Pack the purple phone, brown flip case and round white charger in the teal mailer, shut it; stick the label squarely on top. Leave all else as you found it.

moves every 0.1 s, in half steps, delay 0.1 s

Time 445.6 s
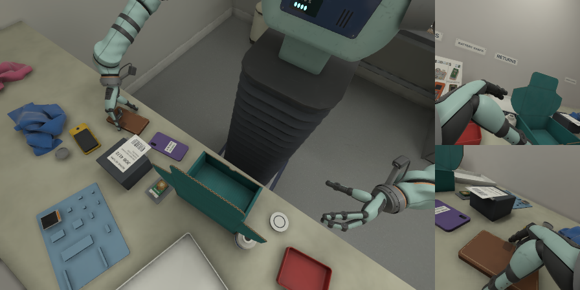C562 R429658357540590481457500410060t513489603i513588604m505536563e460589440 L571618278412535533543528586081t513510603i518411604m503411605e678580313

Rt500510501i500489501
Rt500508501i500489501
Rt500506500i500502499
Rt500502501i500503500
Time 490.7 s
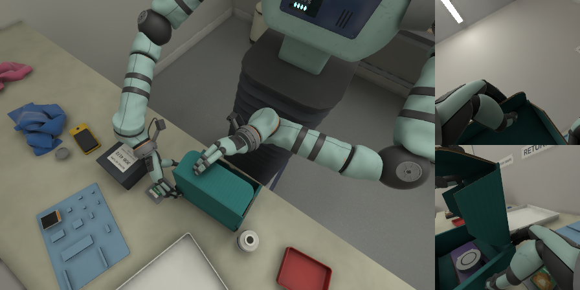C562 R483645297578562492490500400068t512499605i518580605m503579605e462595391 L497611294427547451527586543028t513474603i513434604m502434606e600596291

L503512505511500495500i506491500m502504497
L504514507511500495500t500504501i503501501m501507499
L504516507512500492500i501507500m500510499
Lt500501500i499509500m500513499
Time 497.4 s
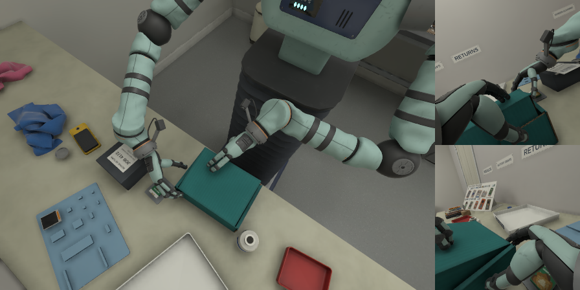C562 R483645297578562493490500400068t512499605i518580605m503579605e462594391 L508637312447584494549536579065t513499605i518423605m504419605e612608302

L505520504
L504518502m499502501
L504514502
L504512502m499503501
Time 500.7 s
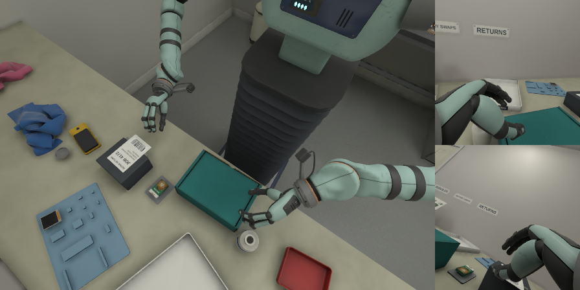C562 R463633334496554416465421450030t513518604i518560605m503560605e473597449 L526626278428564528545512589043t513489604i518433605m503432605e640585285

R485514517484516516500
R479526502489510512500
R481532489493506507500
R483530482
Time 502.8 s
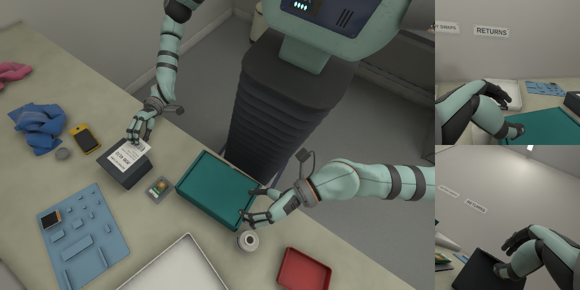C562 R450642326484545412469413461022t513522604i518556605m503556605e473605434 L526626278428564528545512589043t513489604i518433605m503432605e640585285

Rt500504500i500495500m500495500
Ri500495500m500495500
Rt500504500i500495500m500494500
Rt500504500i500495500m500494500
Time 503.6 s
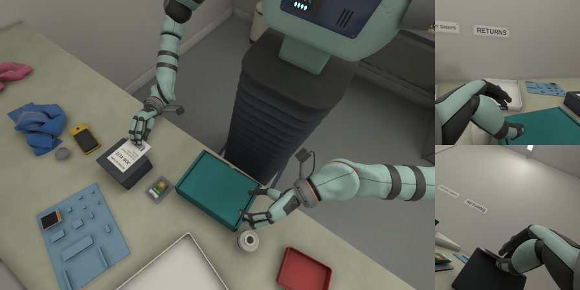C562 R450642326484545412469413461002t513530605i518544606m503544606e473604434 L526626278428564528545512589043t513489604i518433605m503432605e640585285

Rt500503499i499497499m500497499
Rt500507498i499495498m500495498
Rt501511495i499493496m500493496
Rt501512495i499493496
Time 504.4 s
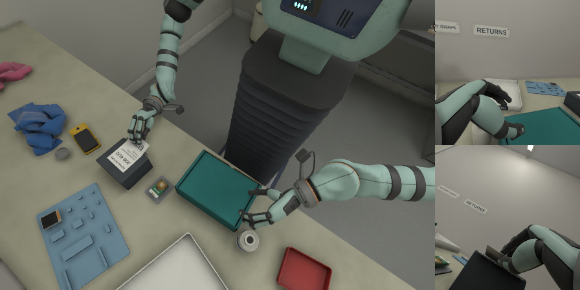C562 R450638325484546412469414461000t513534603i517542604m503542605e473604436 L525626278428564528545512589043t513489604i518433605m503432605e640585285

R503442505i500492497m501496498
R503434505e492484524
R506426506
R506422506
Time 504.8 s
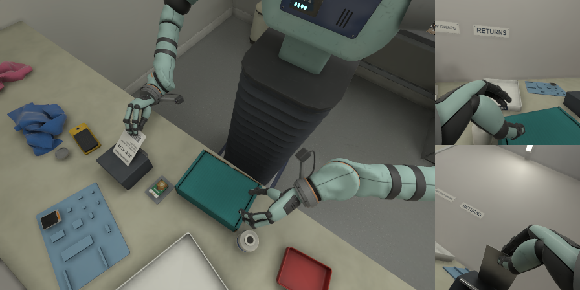C562 R451625326484546413469414461000t513533603i518542605m503542604e472601442 L526626278428564528545512589043t513489604i518433605m503432605e640585284

R507424507
R506438506
R505456504
R504476502
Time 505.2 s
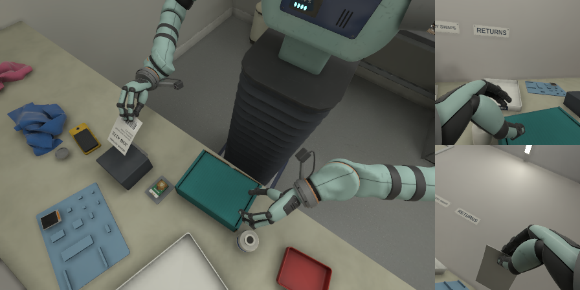C562 R452612328484546413469414461000t513533603i518542605m503542604e475600446 L526626278428564528545512589043t513489604i518433605m503432605e640585284

hold
hold
hold
R540502488497490499500 L500516500
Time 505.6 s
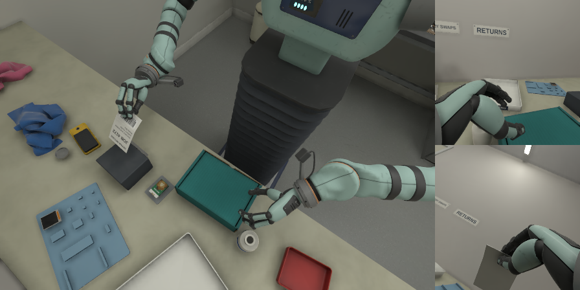C562 R452611327484545412469413461000t513533603i518542605m503542604e475601446 L526626278428564528545512589043t513489604i518433605m503432605e640585284

R581508474494480499500 L499530498
R596510467494480499500 L502520499501498502500
R597508466497480499500 L502506499
R599504464500480500500 L501498502500500500500
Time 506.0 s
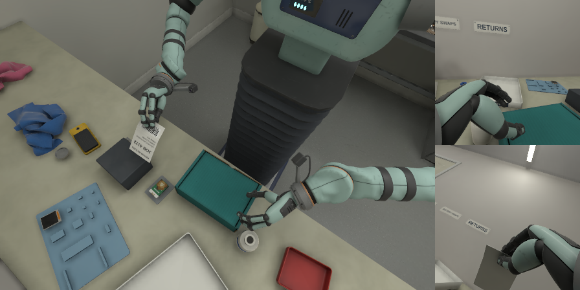C562 R471613320497543410474412460000t513533603i518542605m503542604e477605441 L525631277428563528544512589043t513489604i518433605m503432605e639589287

R597502466500484500500e526532468 L501496502
R596498464500486500500e544540465
R594494461500490500500e576552463
R590486458502494499500e644568456
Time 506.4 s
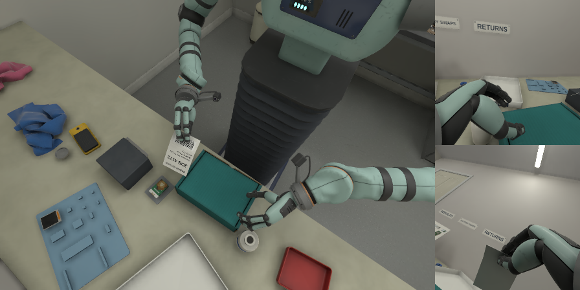C562 R492614312506543410478412457000t513533603i518542605m503542604e489615434 L525631277428563528544512589043t513489604i518433605m503432605e639588286

R583484458502498499500e697562444
R571506455501508497500e654532446
R560532452499518496500e568510454
R545532460499518496500e520504465
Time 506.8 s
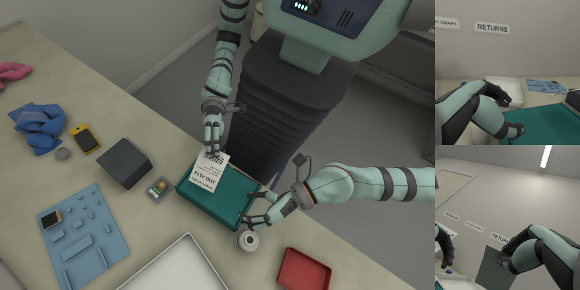C562 R509616301501543410474413458000t513533603i518542605m503542604e519623423 L526631277428563528544512589043t513489604i518433605m503432605e639588286

R529522475501512497500e509502474
R515512490e505500487
Re502500496
hold
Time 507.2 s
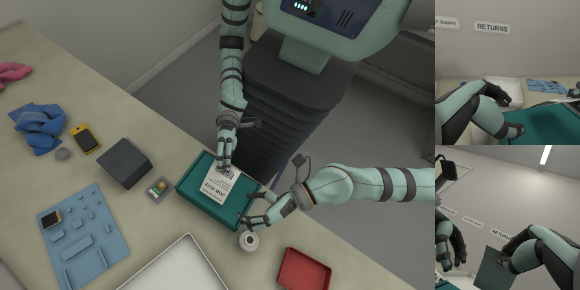C562 R512619297497543410470413460000t513533603i518542605m503542604e520623419 L525631277428563528544512589043t513489604i518433605m503432605e639588286

hold
hold
hold
R497498502
R495498503 L498496504
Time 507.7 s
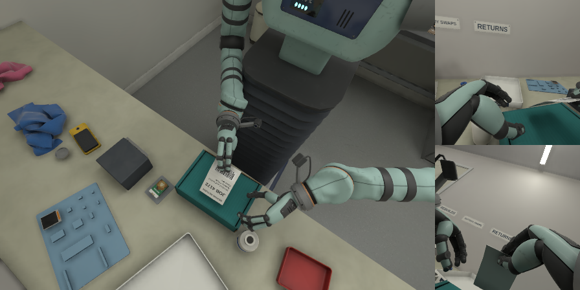C562 R512619297497543410470414459000t513533603i518542605m503542604e520623419 L525631277428563528544512589043t513489604i518433605m503432605e639588286

Rt499509497m501497499 L498496504
hold
hold
R501508502499502498500
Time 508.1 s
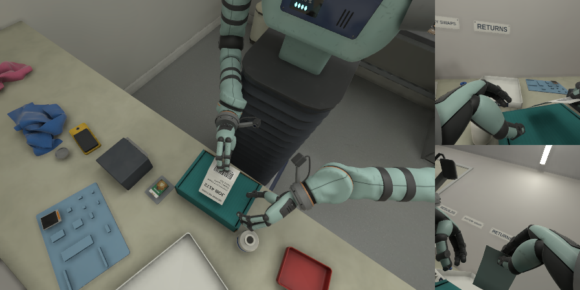C562 R512619297497543410470414459000t513533603i518541605m504543605e519623419 L525631277428563528544512589043t513489604i518433605m503432605e639588286

R501518502
R501522502499502498500
R502522503
R505524511500502500500
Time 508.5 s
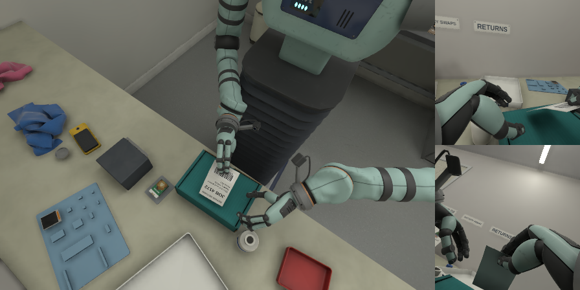C562 R512624297496543410469414461000t513533603i518541605m504543605e513623419 L525631277428563528544512589043t513489604i518433605m503432605e639588286

R508526516 L498498504e494494494
R511526517 L480498516e479502495
R510526518 L461500529501500497500e463516499
R505522514 L452502532e456522503
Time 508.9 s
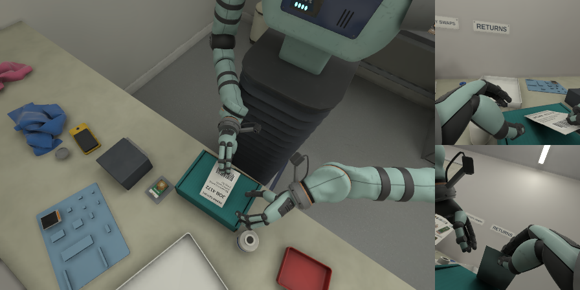C562 R514630300495543410469413461000t513533603i518541605m504543605e510623421 L522631279428563528544511589043t513489604i518433605m503432605e634590286

R504518509 L452504532e456522506
R503516508 L460508530e461522510
R504516507 L466514525
R504516507 L468518524
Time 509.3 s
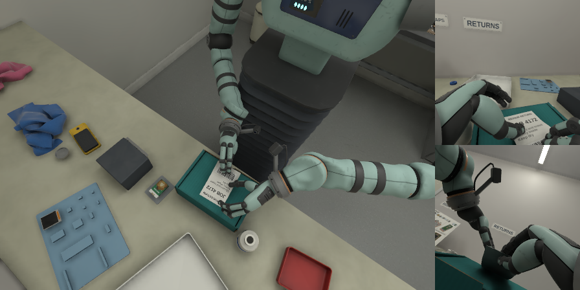C562 R515635302495543410469414461000t513533603i518541605m504543605e509623421 L512633286428564528544511589043t513489604i518433605m503432605e625595288

R503516505 L471518522
R501510504 L483518514
L494520506
L501520502
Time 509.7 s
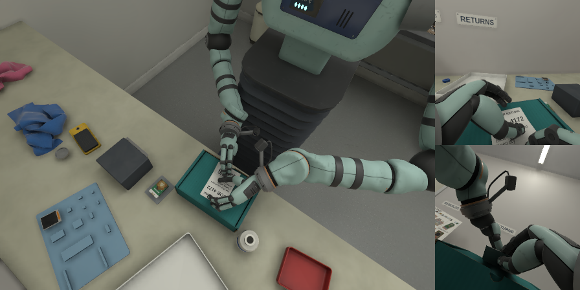C562 R515638302496543410469414461000t513533603i518541605m504543605e508622421 L507638289428564528544511589043t513489604i518433605m503432605e621599291

Rt501507498i499495498 L503518501
Rt501503499i500498499m500499500 L501514502t498500500
Rt501500500i500501500m500501500
R501496502t501499500i500501500m500503501 Lt497500500m498500502
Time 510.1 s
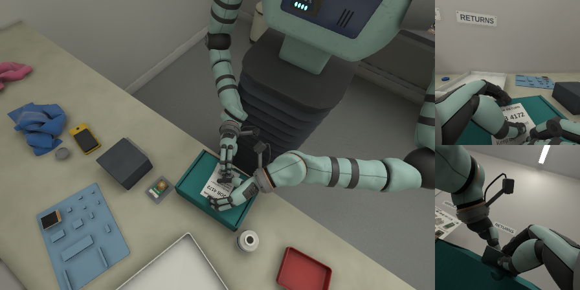C562 R515638302495543410469414461000t512532604i517542605m504542605e508622420 L507640289428564528544512589044t515489604i518433605m505432604e621600293

Rt500499500i500502500m500504500 Lt496499500m498501502
Rt500498499i500503500m500504500
Rt501495500i500508500m500508500
Rt501492500i500509500m500508500 Lt496498500m497501502
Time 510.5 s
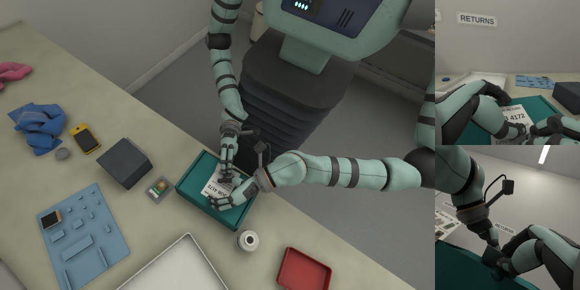C562 R516638303495543410469413461002t512530604i517544605m504545605e508622420 L507640289428564527544512589044t514490605i518433605m506432605e621601293

Rt500493500
Rt500494500 Lt495498500
R498498501t500496500i500502501 Lm497501501
R501494504 L498512501m496501501
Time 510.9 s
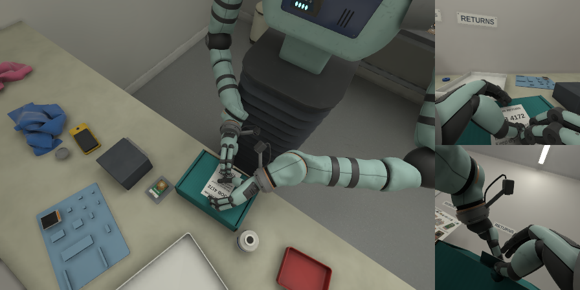C562 R516638303495543410469413461019t513521604i517553605m504553605e508622420 L508640289428563527544512589043t514489605i518433605m505432605e621601293

R505492511
R510490518
R513490523t502501500 Lt495498499m496500501
R512492521 Lm495500501
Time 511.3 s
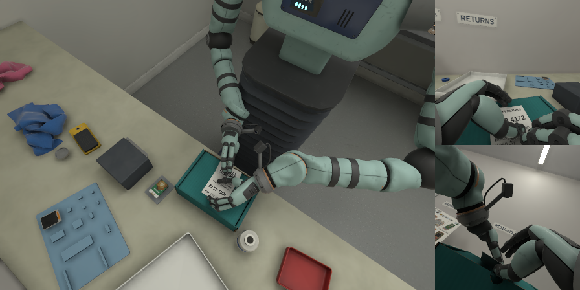C562 R517636305495543410469413461022t511519604i517554606m504553605e509622424 L507639289428563527544512589044t513489605i518433605m505433605e621600293

R511492519t503503500
R507494510t501504500 Lm495501501
Rt500505500
hold
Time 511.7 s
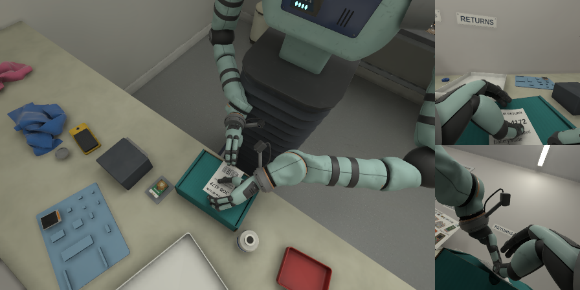C562 R519635308495543410469413461019t513522604i517554606m504553605e511622426 L507639289428563527544513589043t512488604i518433605m504432605e621600293

hold
hold
hold
R498500497 Lt498500500
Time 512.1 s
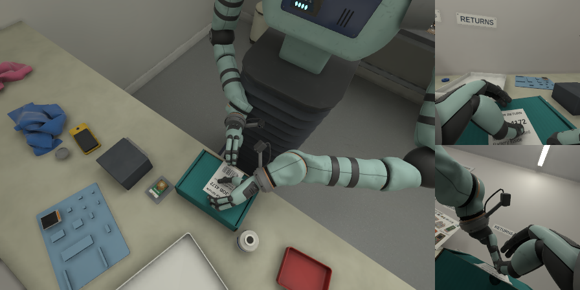C562 R519635308495543410469413461016t513525604i517554606m504553605e511622426 L507639289428563527544513589043t512488604i518433605m503432605e621600293

hold
R499500496
hold
hold
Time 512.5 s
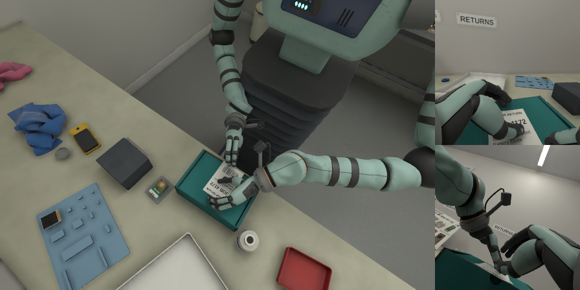C562 R519636308495543410469413461016t513525604i517554606m504553605e511622426 L507639289428563527545513589043t512488604i518433605m503432605e621600293

Lt499500501
R481498503503500498500 L500506500
R451494509510500493500 L500492500e498486487
R430492514515500490500 L504488502
R425490517515500490500 L511490509505500497500t501500500m498502500
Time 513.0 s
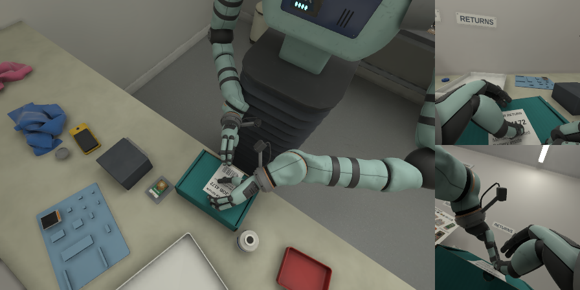C562 R512635309497547412466417456016t513525604i517554606m504553605e509621430 L507638289428564528545512589043t511488605i518433605m500433606e621599291

R440494514510500493500 L517494518505500497500t502500499m502500499
R463506506 L518494519503500498500m503499499
R482516498502502499500 L513500515503500498500m503499499
R493520497 L506512506m502499500
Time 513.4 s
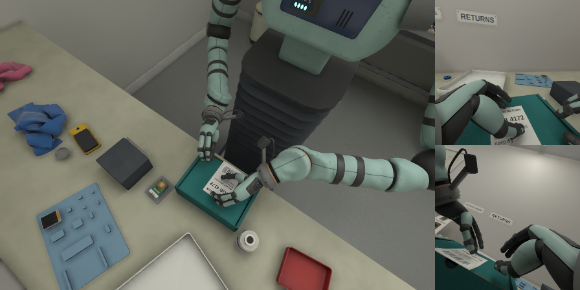C562 R501636311499553415463421451016t513525604i517554606m504553605e506620431 L510638292429565529544508589042t513488604i518433605m502433605e624599291

R500516500 L501514502
L501508502
L498506501
Rt499497501 L494504494
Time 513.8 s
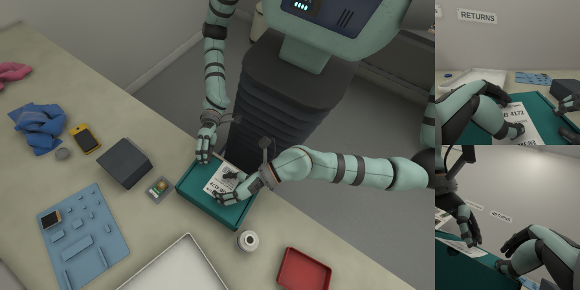C562 R500639311499553415462421451014t514527604i517554606m504553605e505620431 L511639292429564529545508589042t513488604i518433605m505433604e624599292

Rt499497501 L492504491
Rt499496501 L491504490m498497502
Rt498496501 L491504487m498494502
Rt498495501 L491504487m498492503
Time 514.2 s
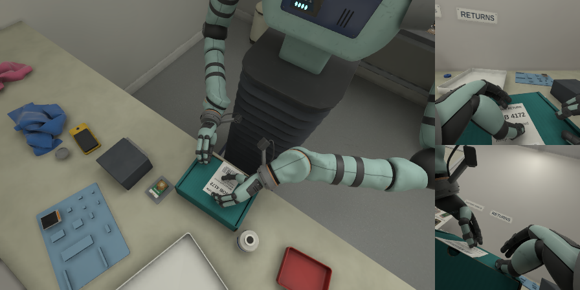C562 R500639311499553415462421451013t513527604i517554606m504553605e505620431 L510639291430564530545508589040t513488604i518433605m504439603e623599291

L492504488m497490503
Lm497489503
Rt498494500 Lm497488503
Lm497487503
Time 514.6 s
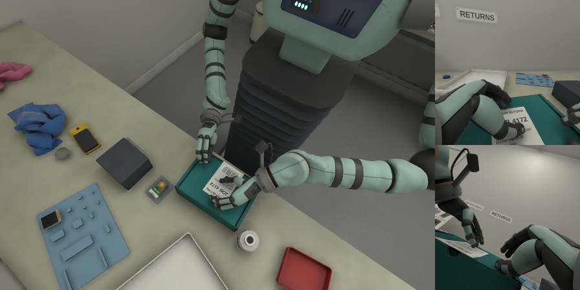C562 R500639311499553415462421451014t513527604i517554606m504553605e505620431 L509639289429564530545508589040t513488604i518433605m503437604e622598290

Lm498487503
R503492501t498494501 L499498498m498486503
R509480503t498493501 L498486497
R527478508t499495501e531502513 L514482495500500500500m498490501e514486488
R556486515t501501500e540500516 L544488494497500502500m500501499e544488494
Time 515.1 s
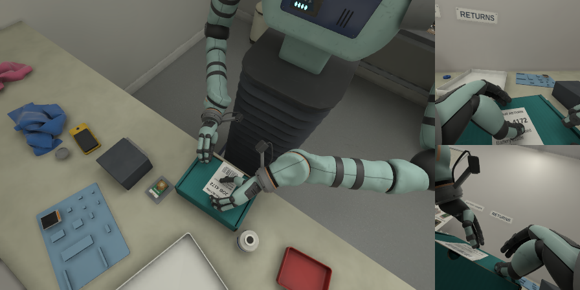C562 R502637311499553415462422451020t511521605i517554606m504553605e509621432 L509638289430565530545508589047t513488604i518433605m502424607e623597289

R572498514t501504500 L568494493495500503500m502508498e565494507
R572508502 L575496493493500504500m502509498e571494512
R557516491t501503500 L559504494m501506499
R534520486 L528514495
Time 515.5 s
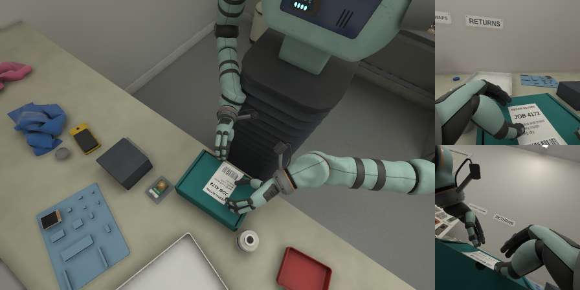C562 R516638312499553415462421451017t512524605i517554606m504553605e517621432 L523637287428564527544512589043t513488604i518433605m503431605e637595291

R514518488 L508516497
R499512491 L500516500
R495504496 L499512503
L501508504500500500500
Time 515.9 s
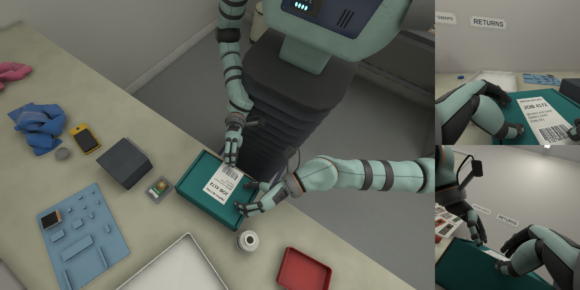C562 R519641310499553415462421451016t513525605i517554606m504553605e516622429 L525640286428564527544513589042t513488604i518433605m505433604e638597293

hold
hold
Lt498502501m498501501
hold
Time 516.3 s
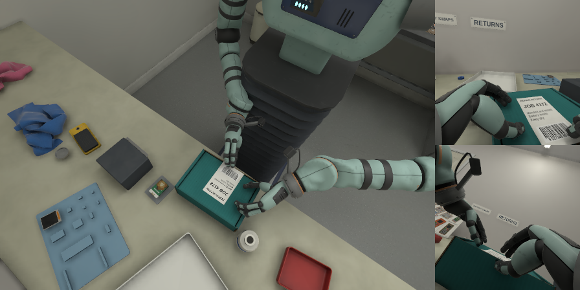C562 R519641310499553415462421451016t513525605i517554606m504553605e516622429 L525640286427564526544514589042t514487604i518433605m505432605e638597293

L497506502
R499496503 Lt498503500m497501501
hold
Lt497503500
hold
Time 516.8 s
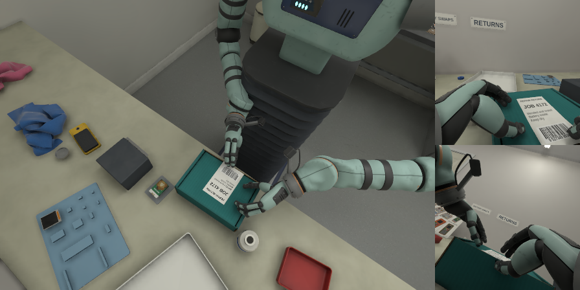C562 R519641310499553415462421451016t513525605i517554606m504553605e516622429 L525640286427564526544514589043t513488605i518433605m504433605e638597293

Lm497501502
R499498498
R494498492 Lt497502499
R491496487 Lm497500501
R491494487
R492492491
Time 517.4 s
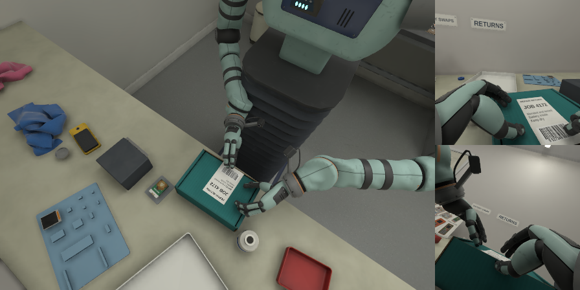C562 R518641308499553415462421451016t513525605i517554606m504553605e516622428 L525640286427564526544514589044t512489604i518433605m504433606e638597293

R496490493
R497490495
R496490493t500505499 Lt499501500m497501500
R496490493
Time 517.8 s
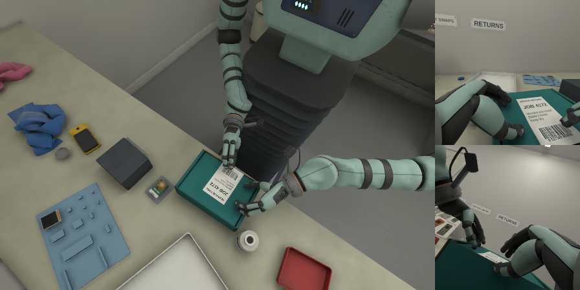C562 R518639307499553415462422451018t513523605i517554606m504553605e518622427 L525640286427564526544514589044t512489604i518433605m503432606e638597293

R494492492
R492494488t500505499
Rt500505499 Lt499500501
Lm498503501
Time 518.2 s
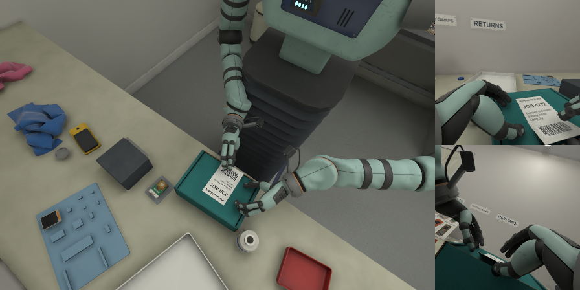C562 R517638306499553415462422451019t512522605i517554606m504553605e518622427 L525640286427564526544514589045t512489604i518433605m503431605e638597293

Rt501507499
Lt499500500
Rt501508498 Lm498504500
R496496498
R496494501t502509498 Lm498505500
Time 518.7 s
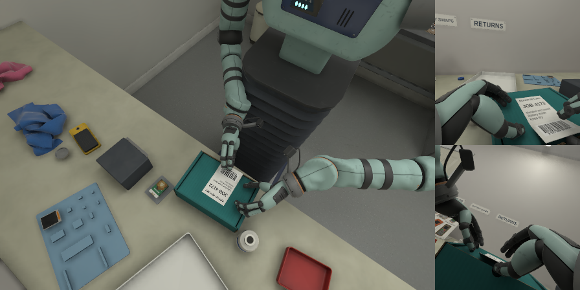C562 R517638306499553415462422451015t512525604i517554606m504553605e518622427 L525640286427564526544514589044t513489605i518433605m503431605e638597293

R496494498t501503499 Lt499500500
R497494495t500498501 Lm498505500
R494494492t499496501
R493496490
